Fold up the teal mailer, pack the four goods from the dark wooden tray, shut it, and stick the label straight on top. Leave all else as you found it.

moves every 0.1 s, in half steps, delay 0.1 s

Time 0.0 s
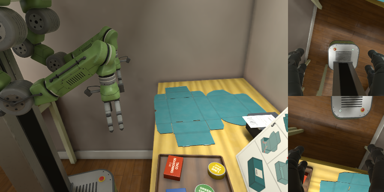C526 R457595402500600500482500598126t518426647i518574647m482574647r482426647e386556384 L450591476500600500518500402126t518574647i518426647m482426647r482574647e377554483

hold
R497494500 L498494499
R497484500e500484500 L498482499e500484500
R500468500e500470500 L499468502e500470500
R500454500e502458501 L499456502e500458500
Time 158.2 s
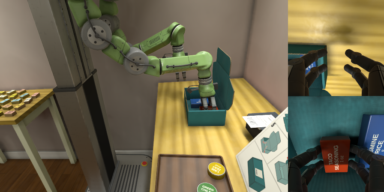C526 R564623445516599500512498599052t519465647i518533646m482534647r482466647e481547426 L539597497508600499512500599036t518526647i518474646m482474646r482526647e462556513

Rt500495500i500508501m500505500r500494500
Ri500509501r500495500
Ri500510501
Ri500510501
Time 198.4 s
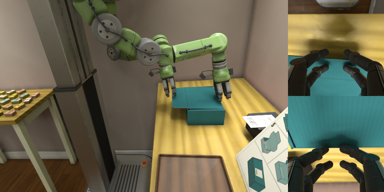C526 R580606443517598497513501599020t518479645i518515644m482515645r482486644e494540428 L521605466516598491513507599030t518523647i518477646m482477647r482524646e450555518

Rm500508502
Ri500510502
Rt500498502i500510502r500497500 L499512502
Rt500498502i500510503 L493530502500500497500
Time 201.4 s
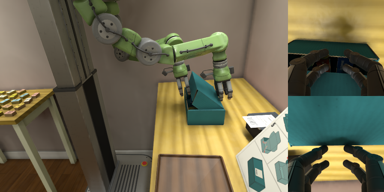C526 R581605444518598498513500599032t519476647i518524646m482523647r482477646e494540428 L539605464519598491514506599030t518523647i518477646m482477647r482523646e463555510

Rt500499500i500508503 L487532503498498496500
L492534501500500494500
Ri500507503 L497534500499500492500
L500526500
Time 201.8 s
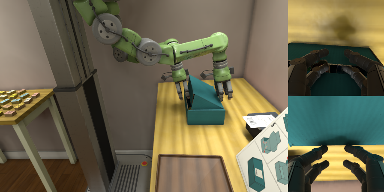C526 R581605444518598498513499599033t519476647i518525647m482523647r482477646e494540428 L538611464522597491513506599030t518523647i518477646m482477647r482523646e460557512

Ri500506503 L498516499
Lm500499500
L497506500r500500501
Rt501500500i500505503
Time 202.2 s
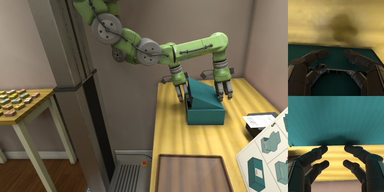C526 R581605444518598498513499599033t518476647i518525647m482523647r482477646e494540428 L538614464525596491514506599030t518523647i518477646m482477647r482523646e458557513

R488512498t500501500 Lr500500501
R494496498498498506500
R490484494498498512500i500504502
R476476488500500518500i500502500
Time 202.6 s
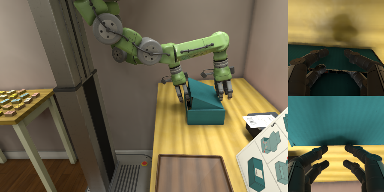C526 R580604443515599498513500599035t519477647i518528649m482523647r482477646e495540428 L538615464525596491514506599030t518523647i518477646m482477646r482523647e458557513

R461470488503500521500i500497498 Lm500498500
R442470491502500520500i500495497
R430470496501500514500
R424466504i500497499
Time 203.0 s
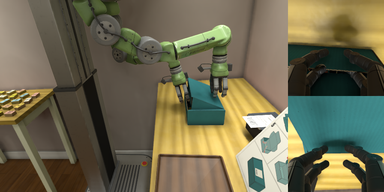C526 R570598441502600500513500599032t519477647i518525647m482523647r482477646e495538427 L538615464525596490514506599030t518523647i518477646m482477646r482523647e458557513

R428470508 Lr500500499
R437482507 Lm500498501
R452500507
R471520504
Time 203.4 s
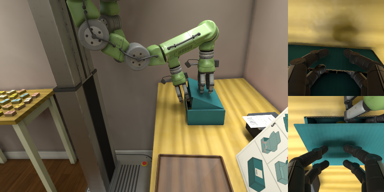C526 R556593443501600500513500599030t519477647i518523647m482523647r482477646e483543426 L538615464525596490514506599030t518523647i518477646m482477646r482523646e458557513

R483522501
Ri500501500
R493510499 Lr500500501
hold
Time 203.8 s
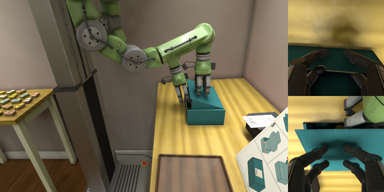C526 R554596443500600500513500599029t518477647i518522646m482523647r482477646e479545425 L538615464524597491514506599030t518523647i518477646m482476647r482523646e459557513

Lm500500499r500500501
Ri500501501 L497494500498498496500
L494478500498498493500m500501499
L490462502498500490500m500501500
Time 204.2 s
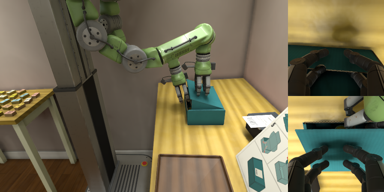C526 R554596443500600500513500599029t518477647i518522646m482523647r482477646e480545425 L538614464525596491513506599030t518523647i518477646m482476647r482523647e458557513

L485454503498500490500
Ri500502501 L476456503
L462462508500498500500r500499499
R494506498 L455468517502500504500m500501499
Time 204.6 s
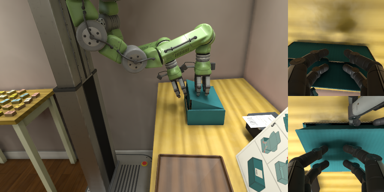C526 R554596443500600500513500599030t518477647i518522647m482523647r482477646e480545425 L534606465530595490514506599030t518523647i518477646m482476647r482523647e454556516

R493510499 L455476541506500508500
R492514501 L466480563509500511500
R492518501 L481482578510500513500r500501500
R492522501 L502484585510500516500
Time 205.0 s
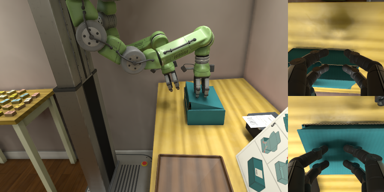C526 R553599443500600500513500599030t518477647i518523647m482523647r482477646e479546425 L526600475524597494513503599030t518523647i518477646m482477646r482522646e448555520

R492524501 L529486584508500515500
R494526500 L549490578506500515500
R494528500 L556490570504500514500
R494526500 L550490558504500511500
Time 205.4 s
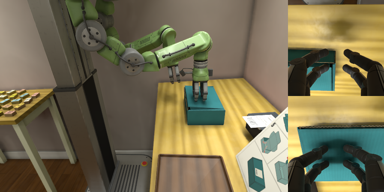C526 R551604443500600500513500599031t518477647i518523647m482523647r482477646e477547425 L532597493513599498514500599030t518523647i518477646m482477646r482523646e450553516

R494524500 L532494537
R496522499i500501500 L511498517502500504500
Ri500499500
R496516499r500501501 L500498500
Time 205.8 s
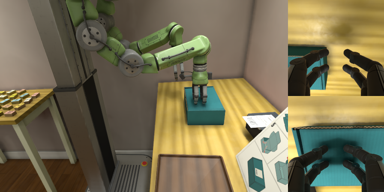C526 R551607444501600500513500599031t518477647i518524647m482522646r482476646e476549425 L538597500508600499514500599030t518523647i518477646m482477646r482523646e459552514

hold
Rr500502501
R494512498t500504500i500496500m500498501
R498496496499496502500t500505500i500495500m500496501r500504501
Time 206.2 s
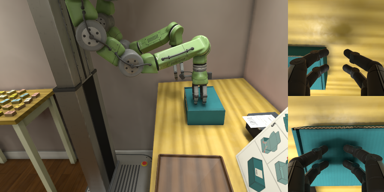C526 R551607444501600500513500599031t518477647i518523647m482522646r482476646e476549425 L538596500508600499514500599030t518523647i518477646m482477646r482523646e459552514

R501480490498488499500t500505500
R508466475498470493500t500505500i500495500m500495500r500505500
R512460461495450488500t500505500i500495500m500494500r500506500
R515466448492436485500t500505500i500495500m500494500r500506500
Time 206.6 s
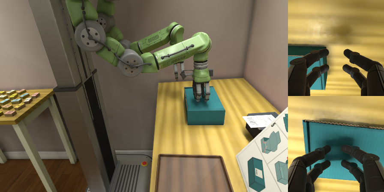C526 R553603440505600499497501600018t518483647i518518647m482518647r482480647e475548424 L538597500508600499514500599030t518523647i518477646m482477646r482523646e459552514

R517472439489428483500t500505500i500495500m500494500r500505500
R522482430484426484500t500505500i500495500m500494500r500506500
R525490427479426488500t500505500i500495500m500494500r500506500
R526496425476428488500t500505500i500495500m500494500r500506500
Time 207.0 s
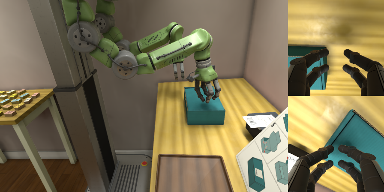C526 R558598426518598496447513584006t518490647i518512647m482511647r482487647e471549420 L538596500508600499514500599030t518523647i518477646m482477646r482523646e459552514

R526498425475428487500t500505500i500495500m500494500r500506500
R523496426473428485500t500504500i500494500r500506500
R523496426473428485500t500506497i500491496m500491496r500509496
R523496423473428488500t500516491i500477487m500476486r500523487
